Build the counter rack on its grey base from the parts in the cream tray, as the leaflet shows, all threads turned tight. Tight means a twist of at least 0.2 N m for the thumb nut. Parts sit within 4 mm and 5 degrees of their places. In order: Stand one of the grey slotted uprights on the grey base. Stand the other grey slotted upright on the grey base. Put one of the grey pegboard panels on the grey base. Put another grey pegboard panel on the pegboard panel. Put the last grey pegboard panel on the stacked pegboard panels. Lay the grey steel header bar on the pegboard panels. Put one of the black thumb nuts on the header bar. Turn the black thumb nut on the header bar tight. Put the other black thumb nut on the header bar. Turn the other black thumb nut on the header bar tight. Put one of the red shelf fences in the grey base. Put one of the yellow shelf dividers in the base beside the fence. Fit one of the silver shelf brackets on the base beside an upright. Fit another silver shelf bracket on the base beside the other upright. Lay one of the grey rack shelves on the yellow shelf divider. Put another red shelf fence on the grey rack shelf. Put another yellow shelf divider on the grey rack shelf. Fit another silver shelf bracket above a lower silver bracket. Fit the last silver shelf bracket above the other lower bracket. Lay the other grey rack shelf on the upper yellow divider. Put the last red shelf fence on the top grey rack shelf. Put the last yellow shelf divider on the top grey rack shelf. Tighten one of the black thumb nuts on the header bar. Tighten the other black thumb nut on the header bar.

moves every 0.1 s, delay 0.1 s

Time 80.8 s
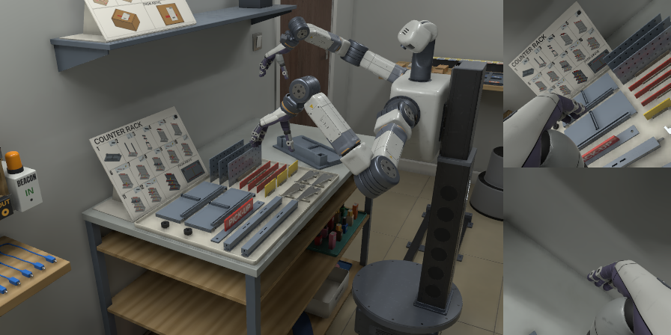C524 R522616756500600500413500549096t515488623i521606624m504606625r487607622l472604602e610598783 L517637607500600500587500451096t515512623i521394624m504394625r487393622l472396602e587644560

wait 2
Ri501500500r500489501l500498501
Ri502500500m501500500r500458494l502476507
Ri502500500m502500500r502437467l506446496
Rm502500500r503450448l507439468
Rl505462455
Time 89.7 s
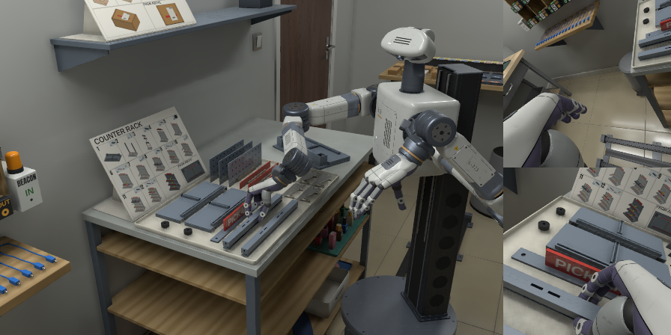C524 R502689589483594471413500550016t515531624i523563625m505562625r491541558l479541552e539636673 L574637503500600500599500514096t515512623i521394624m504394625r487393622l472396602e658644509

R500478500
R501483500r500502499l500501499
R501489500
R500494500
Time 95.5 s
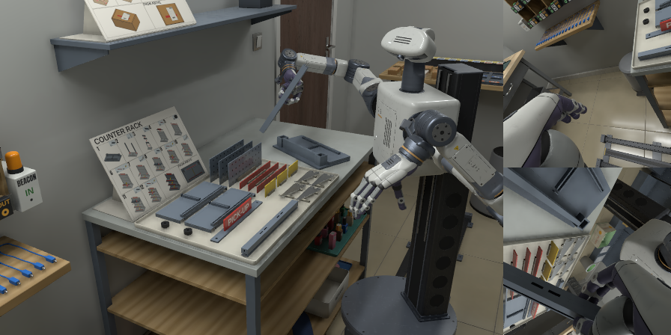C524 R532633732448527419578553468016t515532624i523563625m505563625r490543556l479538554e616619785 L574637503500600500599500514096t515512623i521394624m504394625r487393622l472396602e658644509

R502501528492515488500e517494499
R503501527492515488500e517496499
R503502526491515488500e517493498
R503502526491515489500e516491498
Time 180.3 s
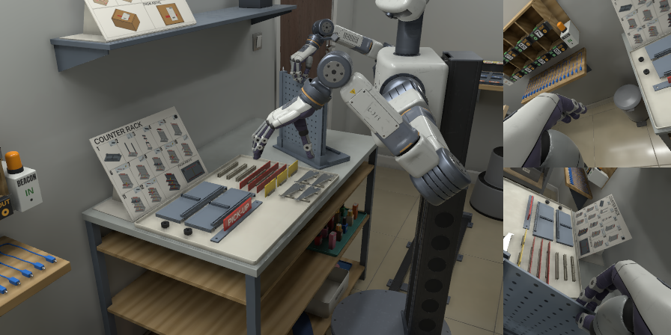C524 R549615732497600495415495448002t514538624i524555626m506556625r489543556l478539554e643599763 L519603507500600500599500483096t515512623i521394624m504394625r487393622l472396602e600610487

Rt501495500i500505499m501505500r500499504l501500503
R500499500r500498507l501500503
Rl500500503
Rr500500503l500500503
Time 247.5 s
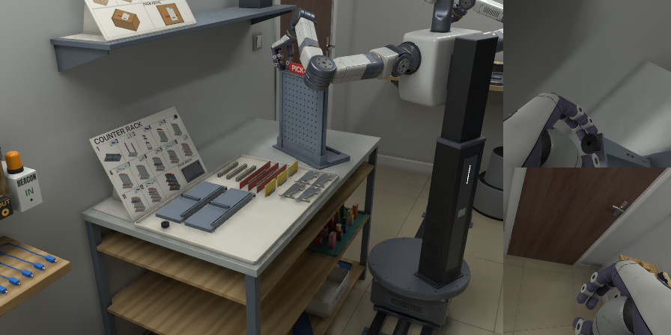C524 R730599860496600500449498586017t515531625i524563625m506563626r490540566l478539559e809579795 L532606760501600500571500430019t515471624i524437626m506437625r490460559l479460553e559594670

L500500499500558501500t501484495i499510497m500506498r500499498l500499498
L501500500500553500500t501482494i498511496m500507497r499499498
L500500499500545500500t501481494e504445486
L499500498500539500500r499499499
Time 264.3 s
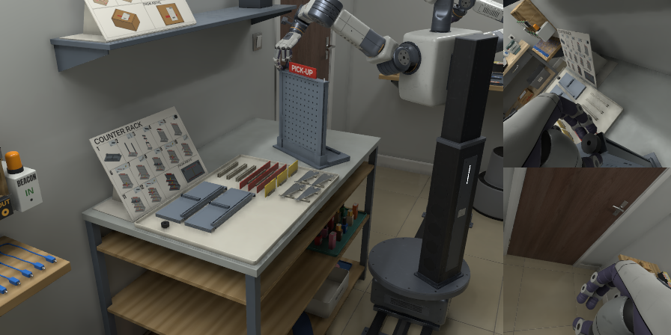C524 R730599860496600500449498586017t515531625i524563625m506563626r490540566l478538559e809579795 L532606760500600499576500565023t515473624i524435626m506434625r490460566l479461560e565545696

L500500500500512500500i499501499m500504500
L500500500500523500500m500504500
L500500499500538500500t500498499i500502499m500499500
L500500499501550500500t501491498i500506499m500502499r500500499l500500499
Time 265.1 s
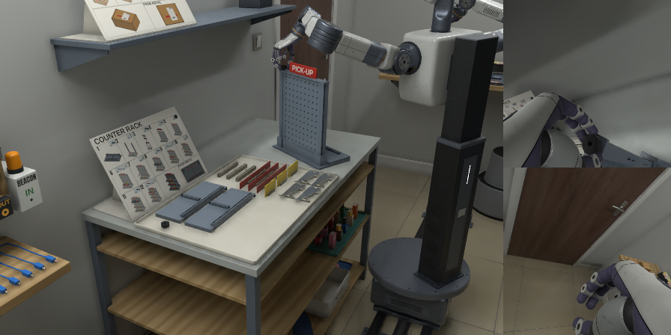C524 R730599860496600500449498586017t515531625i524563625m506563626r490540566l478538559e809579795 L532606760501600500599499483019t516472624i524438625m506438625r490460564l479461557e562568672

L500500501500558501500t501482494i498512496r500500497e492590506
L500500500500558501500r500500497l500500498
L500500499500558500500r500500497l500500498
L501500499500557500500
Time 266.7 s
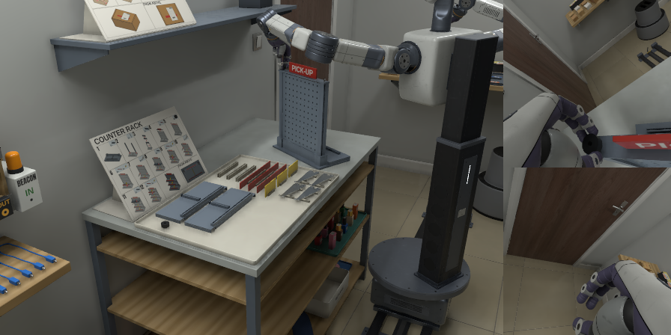C524 R730599860496600500449498586017t515531625i524563625m506563626r490540566l478538559e809579795 L532606760500600500453500412018t516471624i524438625m506439625r490458556l478458551e560573673

L500500500499497500500t500495499i499503499m500502499
L500500499500488500500t500501500i500499500m500499500
L500500499500477500500t500503500i500497500m500497500
L501500499500465500500t501504500i500495500m500495500
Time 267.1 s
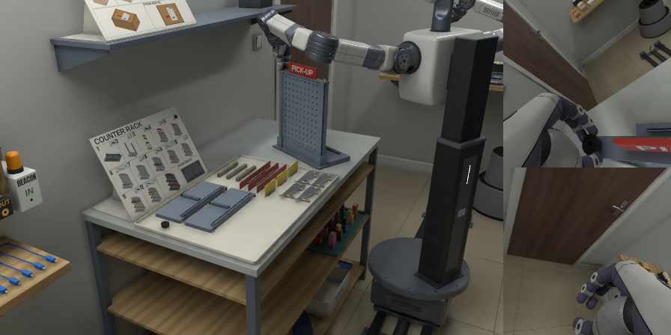C524 R730599860496600500449498586017t515531625i524563625m506563626r490540566l478539559e809579795 L532606760500600500458500409020t515473624i524437626m507438625r490458556l478458551e560574672

Re500501500 L501500500499457500500e493581503
L500500502500450500500t500501500
L499501501500444500500i500497500m500498500r500501502l500501501
L500500500499442501500
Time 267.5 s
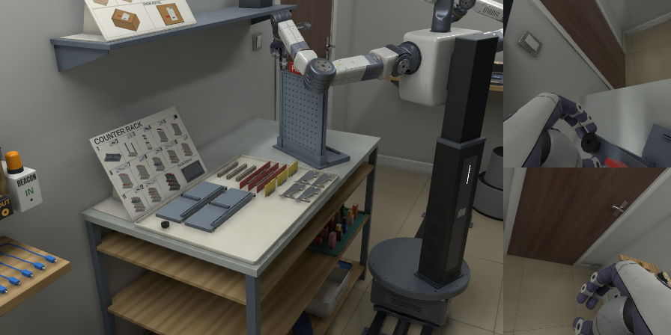C524 R730599860496600500449498586017t515531625i524563625m506563626r490540566l478539559e809579795 L532607760501600500511500401028t516476624i524433626m507433625r490458556l478458551e558600672

L502499500499441501500r500501506l501502505
L501498499499441501500i499500500m500499500r500501504
L500499500500441500500l500501503e508409495
L499500500500441500500r500500502l500500502
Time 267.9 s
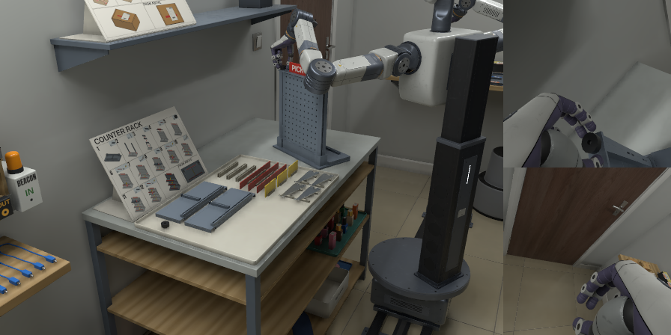C524 R730599860496600500449498586017t515531625i524563625m506563626r490540566l478538559e809579795 L532606760500600499578500437030t516476624i524430626m507431625r490459561l479461555e559594670

L501501502500442500500r500500502l500501502
L500500502500442500500r500500502l501500502
L500499502501442501500r500500502l501500502
L499499501500449501500r500500502
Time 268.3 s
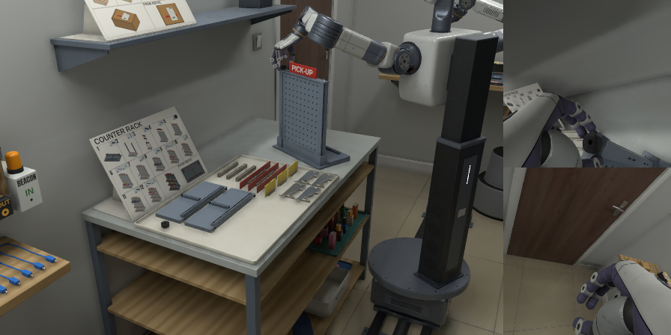C524 R730599860496600500449498586017t515531625i524563625m506563626r490540566l478538559e809579795 L532607760501600499599499511030t516476624i523431626m507431625r490460564l479461558e563557679

L500500501500459500500l500500501
L500500501500474500500
hold
hold
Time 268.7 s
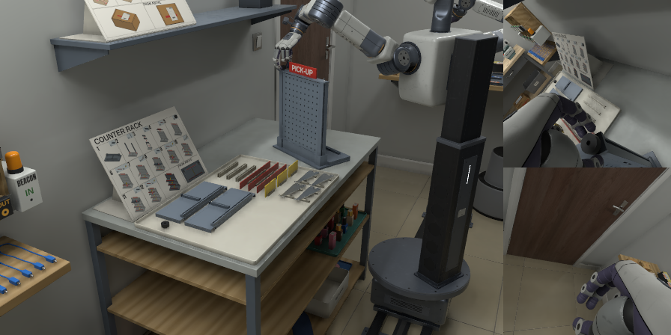C524 R730600860496600500449498586017t515531625i524563625m506563626r490540566l478539559e809579795 L532607760500600500577500564030t516476624i523431626m507431625r490460566l479461559e565545696

hold
hold
Lt499496500i500505500m500504500
L500500500500502500500
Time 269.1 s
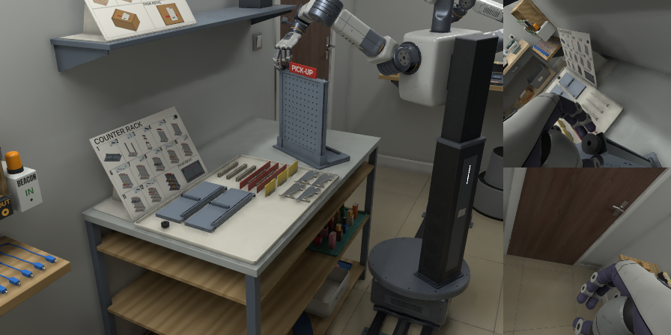C524 R730599860496600500449498586017t515531625i524563625m506563626r490540566l478538559e809579795 L532606760500600500576500565030t516476624i523431626m507431625r490460566l479461559e565545696

L500500499500503500500i500506500m500504501
L500500499501503500500t500497500i500506499m500504500
L500500499501502500500t500501500i500501500m500505500
L499500500500504500500m500506500
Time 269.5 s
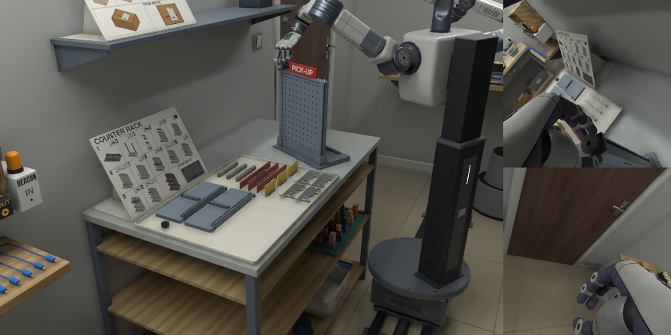C524 R730599860496600500449498586017t515531625i524563625m506563626r490540566l478538559e809579795 L532606760500600500577500563022t515473624i524437626m507435626r490460566l479461559e565545695

L499500500500513500500t501494499i500503499m500502499
L500500500500524500500t501482495i499508497m499505497r500500498l500499498e496515477
L501500499500538500500r500500497l501500497
L500500499500549500500t500482495i499509497m500506497l501500497
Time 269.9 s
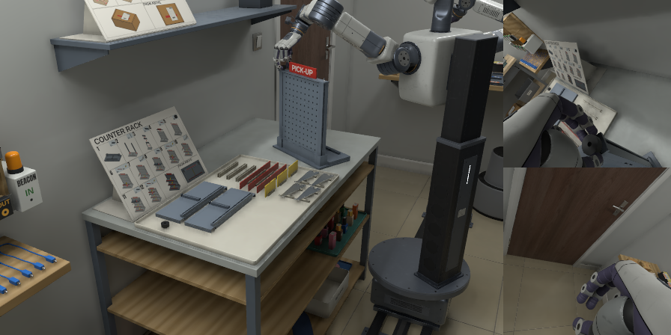C524 R730600860496600499449498586017t515531625i524563625m506563626r490540566l478538559e809579795 L532606760500600500587500550020t516472624i524438625m506438625r490460565l479461559e565548690

L500500499501556500500i498510497m500507497r500500497l501499498
L500500499501557500500t501480494i498512497m500508497r500500497l500500498
L500500500500558500500t501481494i498511497l500500498
L500500500500558500500t501479493i498513496m500509496r500500497l500500498e488605494
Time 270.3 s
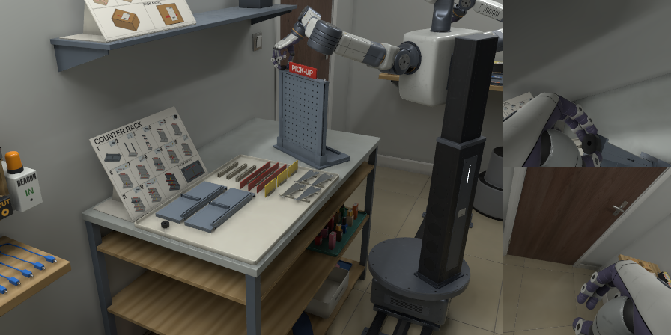C524 R730599860496600500449498586017t515531625i524563625m506563626r490540566l478538559e809579795 L532606760501600501598499481018t516471624i524437625m506438625r490460561l479460555e562569672

Re500501500 L500500501500558500500t501476492i498514495m499510495l500499498e492591508
L500500500500558501500t501478493i498513496m499509496r500499497l500499498
L499500499500558501500t501476491i498514495m499510495l500499498
L500500499500557501500t501475491
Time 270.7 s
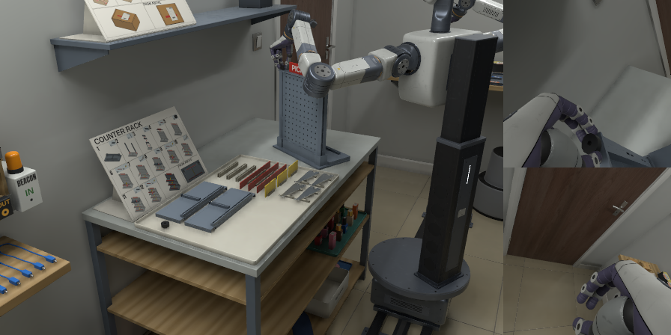C524 R730599860496600500449498586017t515531625i524563625m506563626r490540566l478539559e809579795 L532606760501600500557499418018t515471624i524437625m506438625r490459558l479460553e559603672

L500500500500550500500r499499499l500499499
L500500499500542500500e506435486
L499500498500536500500
L500500499500533501500r500499499
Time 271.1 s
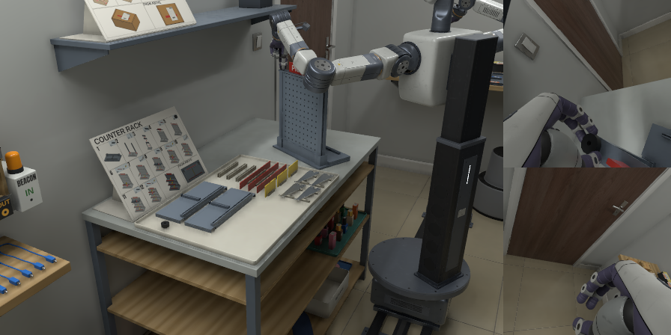C524 R730599860496600500449498586017t515531625i524563625m506563626r490540566l478539559e809579795 L532607760501600500486500401017t515470624i524438625m505438625r490458557l478458551e560584669

L500500501501530500500
L500500502501521500500t501477492m500509496r500499499
L499500501500510500500t501481494i498512496m501507497
Lt501483495i498511497m501506498
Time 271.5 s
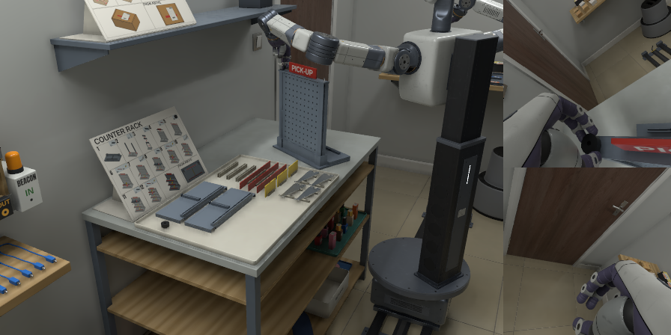C524 R730599860496600500449498586017t515531625i524563625m506563626r490540566l478539559e809579795 L532607760500600500454500411018t515471624i524438625m505438625r490457556l478458551e560573673

hold
hold
L500500500500499500500t500490497i499507498m500504498
L500500500500498500500t500498500i500501500m500501500
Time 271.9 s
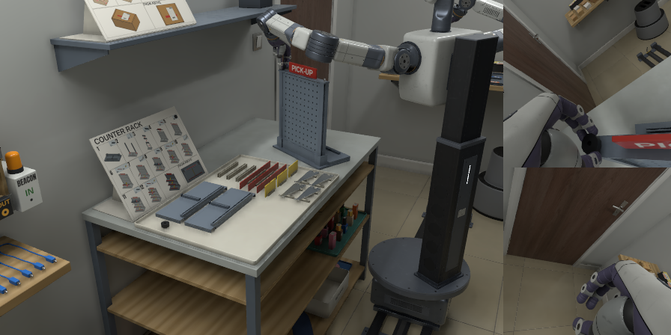C524 R730599860496600500449498586017t515531625i524563625m506563626r490540566l478539559e809579795 L532607760500600500452500412018t515471624i524438626m507438625r490457556l478458551e560572673

L500500500500498500500t500502500i500498500m500498500
L500500500500496500500t500503500i500496500m500496500
L500500499499488500500t500504500i500493500m500494500r500501501l500501501
L500501499499477500500r500503503
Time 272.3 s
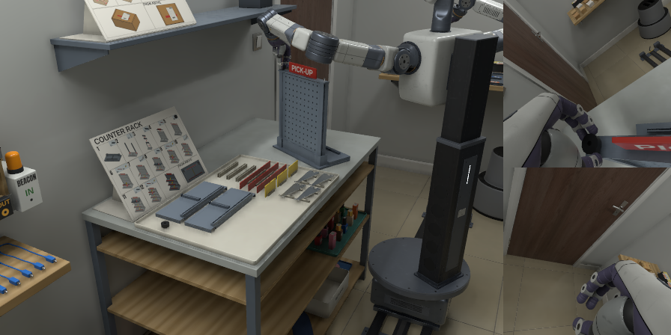C524 R730599860496600500449498586017t515531625i524563625m506563626r490540566l478539559e809579795 L532606760500600500455500410023t514473624i525435626m507435625r490457556l478458551e560573673

L501501500500467500500t501501500i499497500r500502506l501502505e495561490
L501500501500460500500l501501504e493580502
L500500501500454500500r500500503l501502504e494569510
L499500500499448500500r500500502l501501503
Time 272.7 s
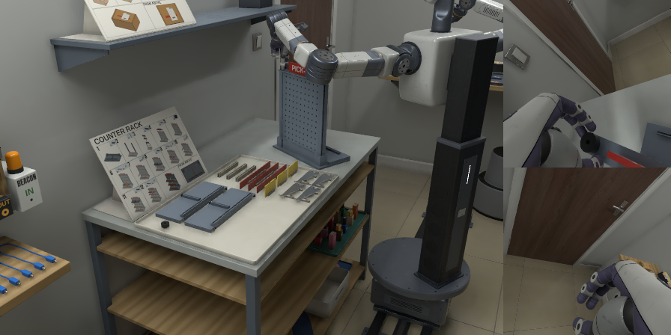C524 R730599860496600500449498586017t515531625i524563625m506563626r490540566l478538559e809579795 L532607760500600500493500400030t515476624i524430626m507431626r490460561l479460555e559593670

L500500500499443501500r500500502
L501499500500442501500m499500500r500500502l500500502
L501499500500442501500r500500502
L500500500500442500500r500500502
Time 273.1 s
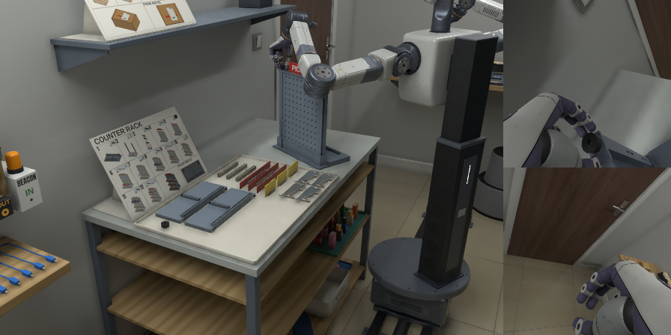C524 R730599860496600500449498586017t515531625i524563625m506563626r490540566l478538559e809579795 L532607760500600500562500422030t515476624i524430626m507430626r490460564l479462558e559601671

L499500500500442500500l500499501e509402508
L500500501500442500500r500500501
L501500502500442500500
L500500502500442500500
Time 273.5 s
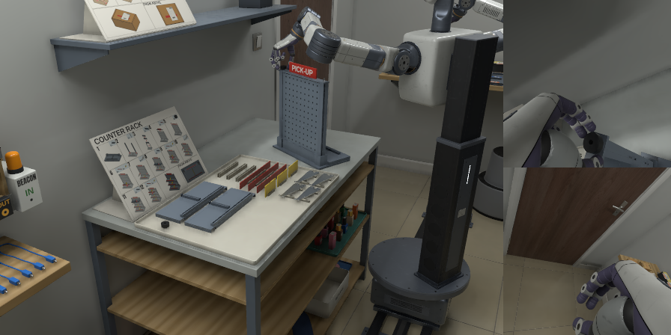C524 R730599860496600500449498586017t515531625i524563625m506563626r490540566l478539559e809579795 L532607759500600499599500488030t515476624i524430626m506430626r490460566l479461559e562567673

L499499502500447500500
L499500501500457500500
L500500500500471500500
L500500499500486500500
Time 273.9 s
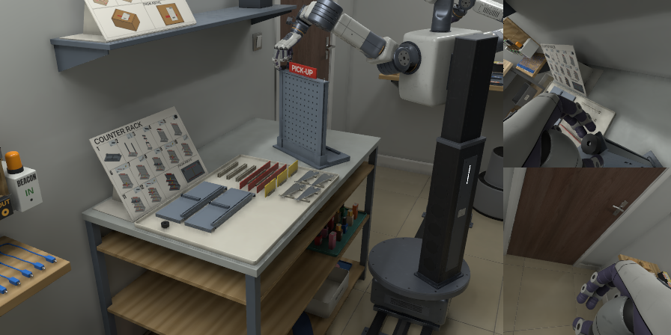C524 R730600860496600500449498586017t515531625i524563625m506563626r490540566l478538559e809579795 L532607760500600500583500556030t515476624i524430626m506430626r490460566l479461560e564547693

hold
Le502497501
hold
hold
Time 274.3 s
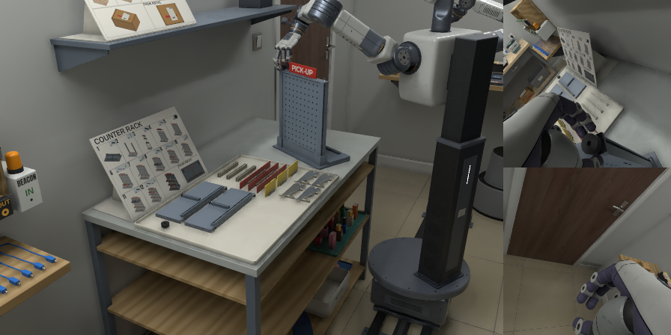C524 R730599860496600500449498586017t515531625i524563625m506563626r490540566l478538559e809579795 L532607760500600500576500566030t515476624i524430626m506430626r490460566l479461560e565545696

L500500500500501500500t500496500i500507499m500505499
L500500500501502500500t500495500
L500500500501502500500i500506500m500505500
L500500500500503500500t500496500i500505500m500504500
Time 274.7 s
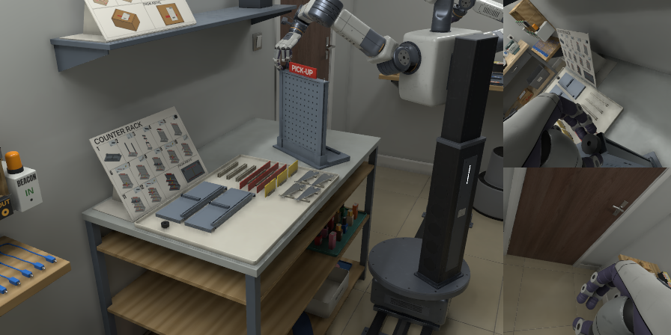C524 R730599860496600500449498586017t515531625i524563625m506563626r490540566l478539559e809579795 L532606760500600500576500565023t515473624i524435625m506434625r490460566l479461560e565545696

L500500500500503500500t500501500i500499500m500504500
L500500500500504500500t500491497i499504498m500503498r500500499l500500499
L500500500500512500500t501480494i498509497m500507497r500500497l500500497
L500500500500523501500t501479493l501500497
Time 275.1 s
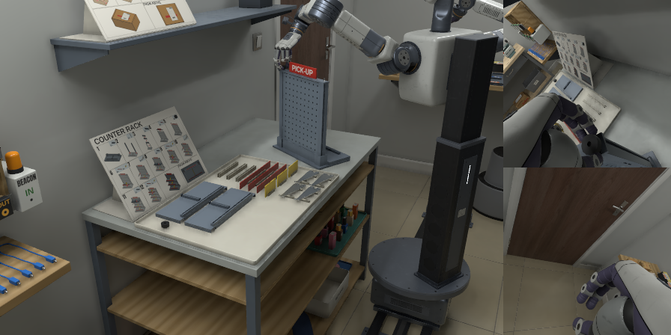C524 R730599860496600500449498586017t515531625i524563625m506563626r490540566l478538559e809579795 L532607760500600500580500560020t516471624i524437625m506436625r490460565l478461559e565546693

L500500499500538500500t501482495m500508497r500500497
L500500498500550500500t501482494i499510497m500509496r500500497l501499498
L500500498501556500500l501499498
L500500499501557500500t500480493i499511496m500510496r500500497l500500498
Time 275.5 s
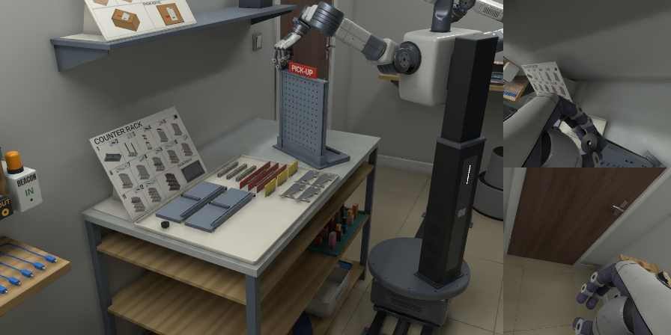C524 R730600860496600499449498586017t515531625i524563625m506563626r490540566l478539559e809579795 L532607760500600500598500520018t517470624i523437625m506436625r490460562l479460556e564554682

L500500500500555500500t500478493i498512496l500500498
L500500501500553501500t499478492m499510496r500499497l500500498e487604495
L500500501500543501500t499477492l500499498
L500500500500530500500i498513496m500511496r500499498l500499498
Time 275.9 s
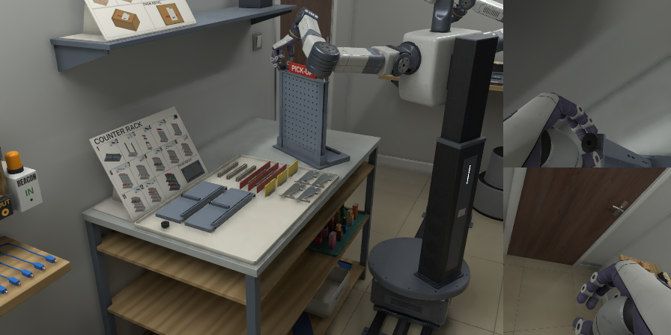C524 R730599860496600500449498586017t515531625i524563625m506563626r490540566l478539559e809579795 L532607760500600500585500448018t518470624i524437625m506437625r490460559l479460553e560588669

L500499499499522500500t498475490m500511495r500499498
L501500500500520500500l500499499
L500500500500519500500i498514495r499499499
L500500500500520500500t496476491r499498499
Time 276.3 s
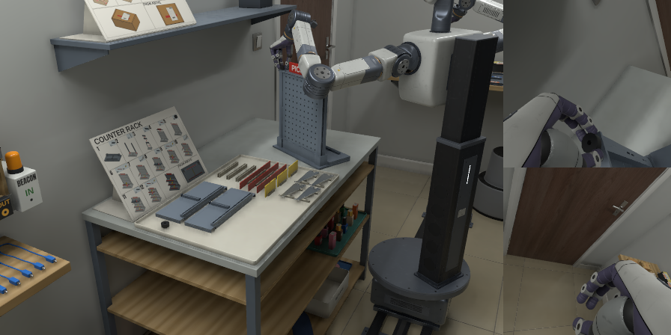C524 R730599860496600500449498586017t515531625i524563625m506563626r490540566l478539559e809579795 L532607760500600500562500421017t518469624i524437625m506438625r490458556l478459551e558604672

L500500499500531500500e500501501
L500500500500544500500
L500500500500490500500e500500500
hold
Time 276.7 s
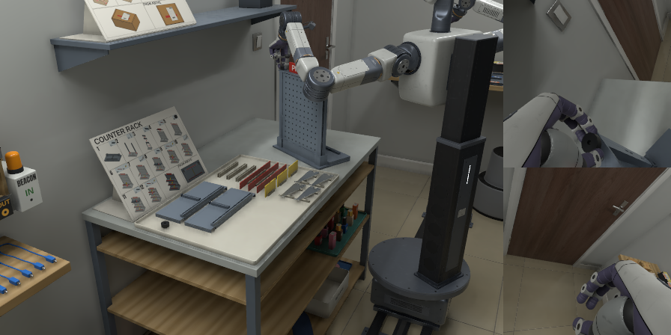C524 R730599860496600500449498586017t515531625i524563625m506563626r490540566l478539559e809579795 L532607760500600500526500403017t519469624i523437625m505438624r490457556l478458551e558604673

Lt493476491m500509496
hold
Lt499476491i498512496m500513495
Lt500481493i499510497m500510496
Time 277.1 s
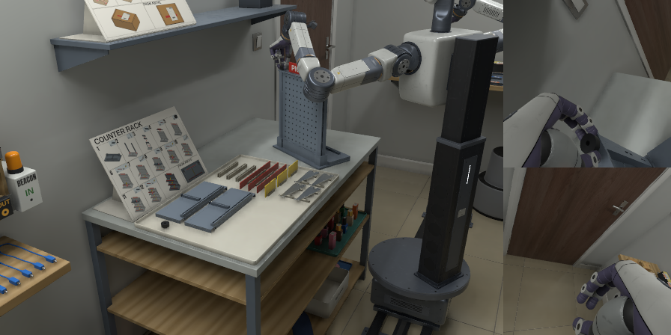C524 R730599860496600500449498586017t515531625i524563625m506563626r490540566l478539559e809579795 L532607760500600500549500413017t514469624i524438625m506436625r490457556l478458551e558606673

L500500500500500500500t500492498i500504499m500504499
L500500500500499500500t500501500i500499500m500499500
L500500500500498500500t500503500i499497500m500497500
L500500500499497501500t499504500i499495500m500495500
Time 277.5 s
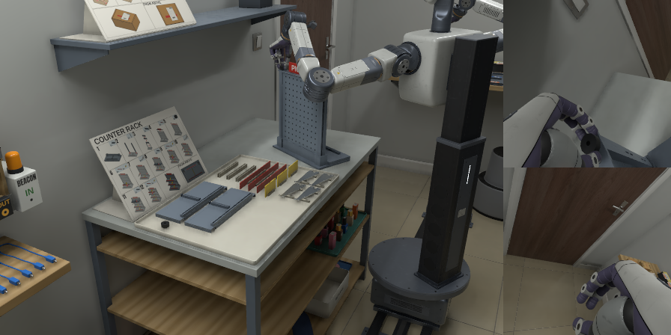C524 R730599860496600500449498586017t515531625i524563625m506563626r490540566l478538559e809579795 L532607760500600500550500413020t514471624i524437625m506435625r490457556l478458551e558606673

L501500500500492501500
L501500500500486500500t500503500i500497500m500499500r500501501l500501501
L500500500500477500500i500498500r500501502
L500499501500471500500t501501500m501500500r500502506l500500503
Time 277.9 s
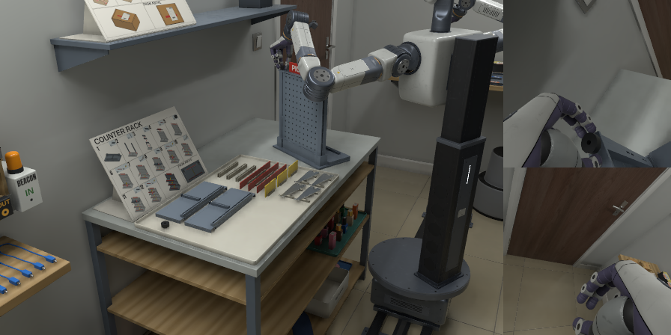C524 R730599860496600500449498586017t515531625i524563625m506563626r490540566l478538559e809579795 L532607760500600500561500421028t514475624i523432625m506431625r490458556l478459551e558602672

L500500501500472500500r500500505l501501503
L501500500500478500500m500499500r500501503l501503504
L500500500500487500500r500500502l501502504
Lr500500502
